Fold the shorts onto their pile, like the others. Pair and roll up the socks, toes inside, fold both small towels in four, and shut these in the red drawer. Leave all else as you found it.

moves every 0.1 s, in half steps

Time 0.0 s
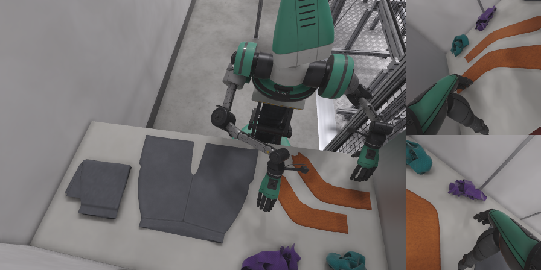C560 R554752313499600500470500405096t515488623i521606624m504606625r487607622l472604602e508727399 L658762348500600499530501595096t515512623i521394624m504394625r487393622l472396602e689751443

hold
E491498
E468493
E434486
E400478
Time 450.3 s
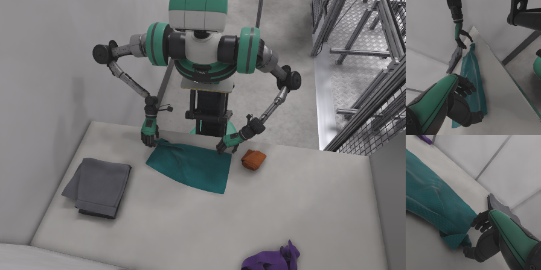C560 R415767395496598480481480404048t515515624i521578625m504579625r487579622l472581609e363690481 L512766376483593468598516493048t515485625i521422625m504421625r487421622l473420610e595727453

R500486500502500500500 L499480496508490498500
R498478498506500499500 L499468494512484498500
R497472496506500497500 L497464493514480497500
R497470496506502497500 L496464491514476497500
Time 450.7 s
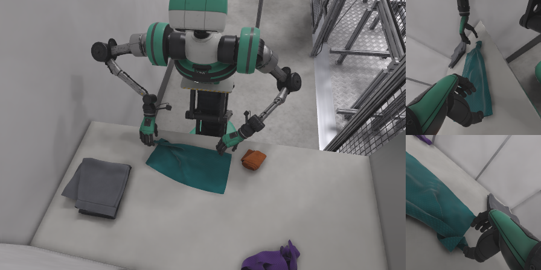C560 R414762395497599483481483403048t515515624i521578625m504579625r487579622l472581609e362687481 L511759375488596474599515507048t515485625i521422625m504421625r487421622l473420609e594727450

R497472494506502499500 L496470491512474500500
R498474492506500499500 L498474488510474500500
R496474491506500499500 L497476486510474500500
R496474489506500499500 L497476482509474502500
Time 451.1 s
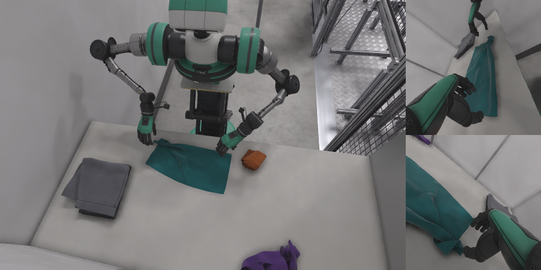C560 R414757394498599488480487403048t515515624i521578625m504579625r487579622l472581609e362685481 L511754373492598480596513526048t515485625i521422625m504421625r487421622l473420609e592729448

R495476485506500499500 L497478482509472502500
R494478481506500499500 L498482480508472500500e477518486
R492478479 L496484478508474500500
R492480479504500499500 L496488478508476500500
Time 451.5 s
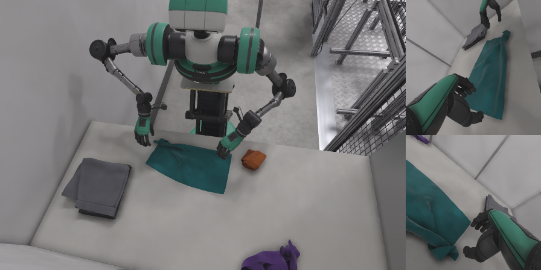C560 R412752390498600491480491403048t515515624i521578625m504579625r487579622l472581609e362685480 L510751368494599485589512545048t515485625i521422625m504421625r487421622l473420609e588732445

R492484481 L496492480506480501500
R495488485502500500500 L497496484506484501500
R498492488502500500500 L498498488504488499500
R499496494 L499498494
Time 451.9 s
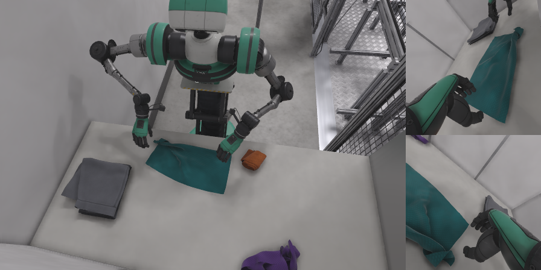C560 R411750387499600493480493402048t515515624i521578625m504579625r487579622l472581609e362686478 L510750365495599488583510555048t515485625i521422625m504421625r487421622l473420609e585734442

hold
hold
hold
R501500494500496500500 L498500490
R500500488502492500500 L493500477502500500500
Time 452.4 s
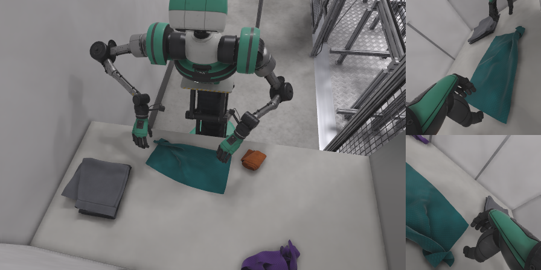C560 R411750386499600493481493402048t515515624i521578625m504579625r487579622l472581609e362686478 L510750364495599488583510555048t515485625i521422625m504421625r487421622l473420609e585734441

R500500482502486500500 L489500463504502499500
R502502477502482500500 L485502454506502499500
R501504473502482500500 L484504448506502497500
R501506473504480499500 L484506448506502497500
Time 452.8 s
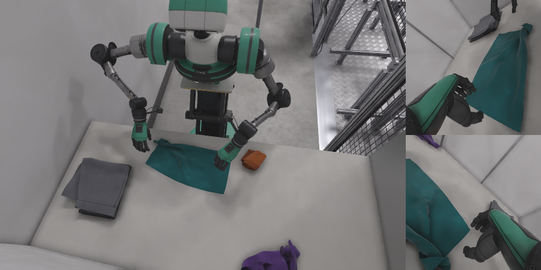C560 R411751381500600495493495400048t515515624i521578625m504579625r487579622l472581609e362688476 L507751355497600492584507554048t515485625i521422625m504421625r487421622l473420609e580735431

R503506473504478499500 L484506448506502499500
R501508475502478502500e502508481 L484508450506500499500
R501512475502478502500 L484512450506500497500
R501514473504476499500 L484514450506502497500
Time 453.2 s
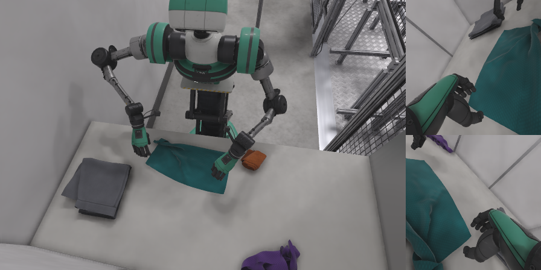C560 R412753376500600498510498400048t515515624i521578625m504579625r487579622l472581609e363690472 L503753344499600497585502553048t515485625i521422625m504421625r487421622l473420609e574734421

R501520473504476499500 L485518452506502499500
R501526473502478500500 L487522456504502499500
R500536478500482500500 L490530461
R500540480500486500500 L490538469
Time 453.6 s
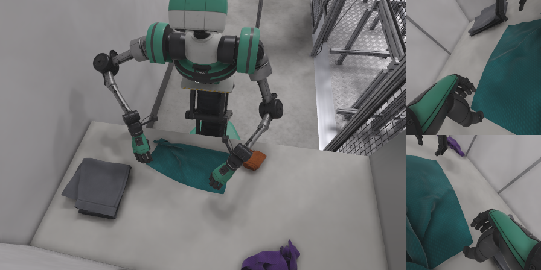C560 R412759371500600500524500403048t515515624i521578625m504579625r487579622l472581609e364695467 L500758336500600500585500552048t515485625i521422625m504421625r487421622l473420609e567732414

R501540485500490500500 L493540477
R500536488500492500500 L495536483
R500530492498494500500 L498528488
R499522494498496500500 L498518492
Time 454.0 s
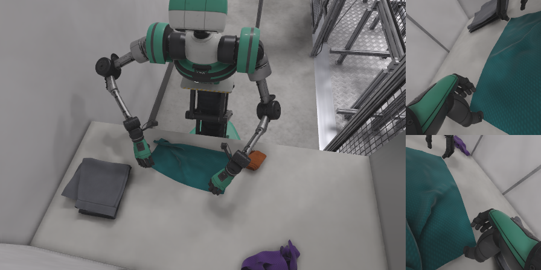C560 R412767369500600500530500405048t515515624i521578625m504579625r487579622l472581609e366699464 L499765332500600500585500552048t515485625i521422625m504421625r487421622l473420609e565733413

L499510496
R500502500
hold
hold
L500498500
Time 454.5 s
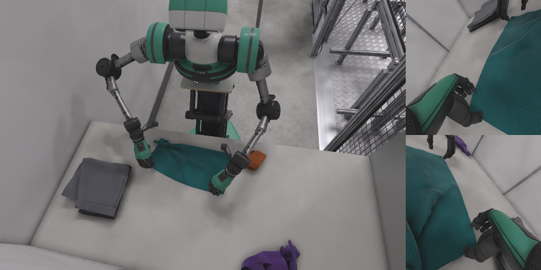C560 R412767368500600500530500405048t515515624i521578625m504579625r487579622l472581609e366700464 L499766332499600500585501552048t515485625i521422625m504421625r487421622l473420609e564733413

hold
hold
L500498500
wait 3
R500502500 L500502498
R500506500 L502506498
R500512502 L502510498
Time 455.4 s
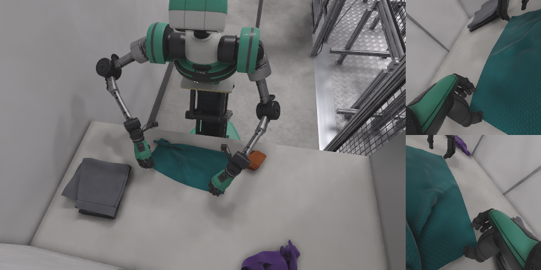C560 R412768368500600500530500405048t515515624i521578625m504579625r487579622l472581609e366700464 L499766331499600500585501552048t515485625i521422625m504421625r487421622l473420609e564733413

R500514502 L502514498502498498500
R500514502 L500514498
R500512502 L499512496
R500510502 L500510498
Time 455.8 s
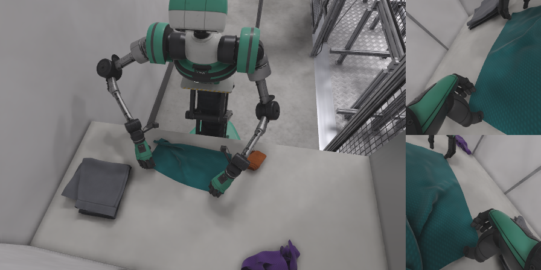C560 R412771369500600500530500405048t515515624i521578625m504579625r487579622l472581609e366701464 L499769331500600500585499553048t515485625i521422625m504421625r487421622l473420609e563733413

R500506502 L502506498
R500504500 L502504500
hold
hold
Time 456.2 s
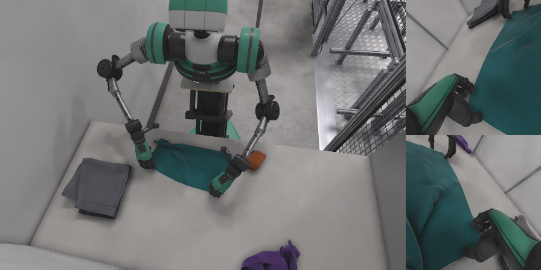C560 R412772369500600500530500405048t515515624i521578625m504579625r487579622l472581609e366701464 L500770330500600500585499553048t515485625i521422625m504421625r487421622l473420609e563733413

hold
L500500500
R500502500 L500504500
R500506500 L500506500
R500508502 L500506502
R502508502 L500506502
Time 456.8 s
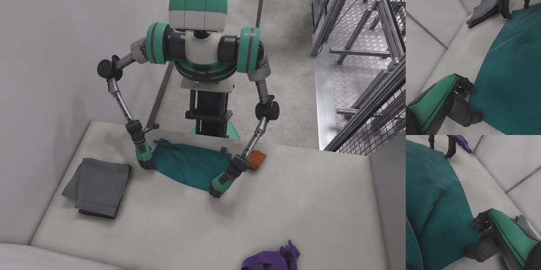C560 R412773369500600500530500405048t515515624i521578625m504579625r487579622l472581609e367702464 L500771331500600500585499553048t515485625i521422625m504421625r487421622l473420609e563733413

R502506500 L500508500
R500508500502500500500 L500510500
Rt501501500
hold
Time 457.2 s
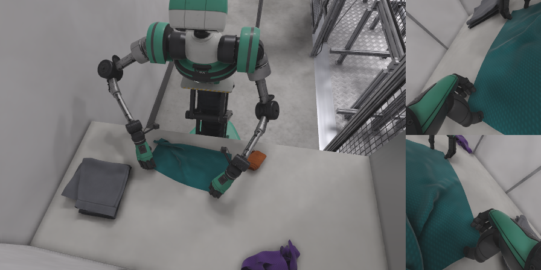C560 R412773369500600500530500405049t514515624i521578625m504578625r487579622l472581609e367702464 L499772331500600500585501553048t515485625i521422625m504422625r487421622l473420609e563733413

hold
Li501499500m500500501
Ri501501500m500500501
Rt501502500
hold
Rt501502500
Li500498501
L502510502500500500500
Lt500499500
Rt501502500 L502508500502500500500i500498500
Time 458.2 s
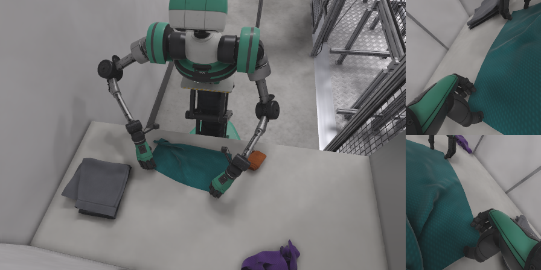C560 R412773369500600500530500405048t515515624i521578625m504578625r487579622l472581609e367702464 L500772331499600498585502553048t515485625i521422626m504422626r487421622l473420609e563734414

Li500498500
Ri499500500 L500510500
Lt500500499
Lm500499500
Rt501501500 L500508500
hold
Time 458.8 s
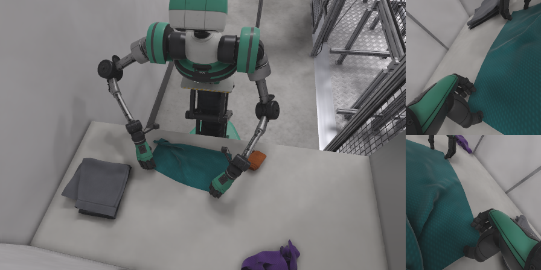C560 R412773369500600500530500405047t515516624i521578625m504578625r487579622l472581609e367702464 L499772331499600499585502553048t515485624i521422626m504422625r487421622l473420609e563734414

Lt500500501i500498500
hold
Rm500501500
Rt501500500 Lm499499501
Rt501500501i501500500 L500508500500500502500
hold
L502510502i500499499
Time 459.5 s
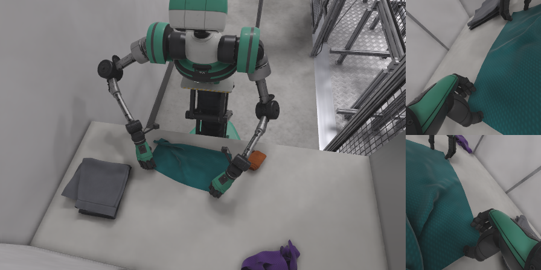C560 R412773369500600500530500405047t515516625i521578625m504579625r487579622l472581609e367702464 L499772331498600499585503553049t515485625i521420625m503421626r487421622l473420609e563734414

R500510500 L502510500500500500500i500501500
Rt501499500
L502508500m501500500
R498508502 Li500501500
Ri499500500
hold
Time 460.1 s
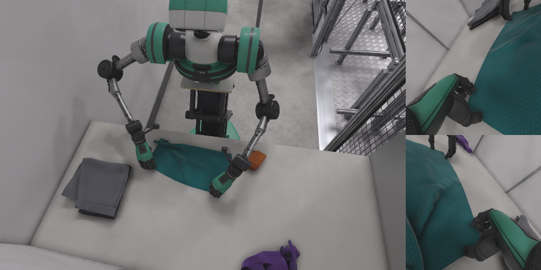C560 R412773369500600500530500405047t515516625i521578625m504579625r487579622l472581609e367702464 L500772330498600499585502553048t515485625i521422625m504421626r487421622l473420609e563734414

hold
R500508500t500505500i500495500m500495500r500495500l500495500 L500508500t500495500i500505500m500506500r500505500l500503500
L498508502
R502508500i500495500m500495500r500495500 Li500505500m500506500r500505500l500503500
R502508500t500506500i500495500m500495500r500494500l500495500 L496510501t500495500i500505500m500506500r500505500l500503500
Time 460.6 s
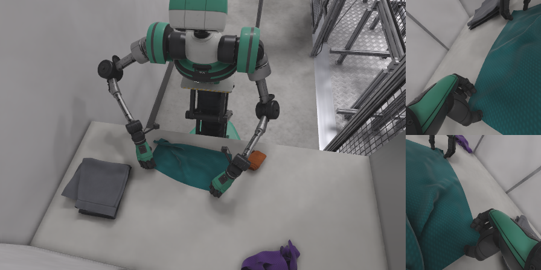C560 R412773369500600500530500405041t514518625i521574625m504574625r487574622l472576609e367702463 L499772331498600498585502553041t514482625i521426625m504427626r487426622l473423609e563734414

R502508500i500495500m500495500r500494500l500495500 L496510501t501495500i500505500m500506500r500505500l500503500
R502508500t501506500i500495500m500495500r500494500l500495500 L496508501i500505500m500506500r500505500l500504500
R504508497t501506499i500495500m500495500r500494500l501495500 L496508503t501494500i500505500m500506500r500505500l500504500
Rt501507499i500495500m500495500r500494500l501495500 L496510503t501494500i500505500m500506500r500505500l500504500
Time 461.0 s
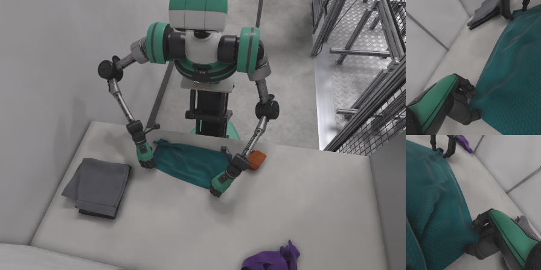C560 R413773369500600500530500405031t514522625i521568625m504568625r487567622l472570609e367703463 L499772331498600498585502553030t514479625i521433625m504434626r487432622l473427609e563734414

R502508498t501506500i500495500m500495500r500494500l500495500 L496510503t501494500i500505500m500506500r500505500l500504500
R502508500i500495500m500495500r500494500l500495500 L496508503t501494500i500505500m500506500r500506500l500505500
R502508502t500504500i500495500m500495500r500494500l500495500 L496508503t501493500i500505500m500506500r500506500l500505500
R504508499t501506500i500495500m500495500r500494500l500494500 L496510501t501494500i500505500m500506500r500506500l500505500
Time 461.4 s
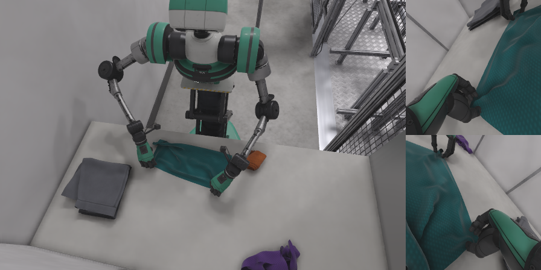C560 R413773368500600500530500405020t514527625i521562626m504562625r487559622l472564609e367703463 L498772331498600498585503553018t514473625i521439625m504441626r487439622l473433610e563734414

Rt501506500i500494500m500495500r500494500l500495500 L496510501t501494500i500505500m500506500r500506500l500506500
R502508500t501506500i500494500m500495500r500494500l500494500 Lt501494500i500505500m500506500r500506500l500506500
R502510500t500506500i500494500m500495500r500494499l500494500 L498510502t501493500i500505500m500506500r500506500l500506500
R504508499t500506500i500493500m500494500r500494499l500494500 L496510503t501493500i500505500m500506500r500506500l500506500
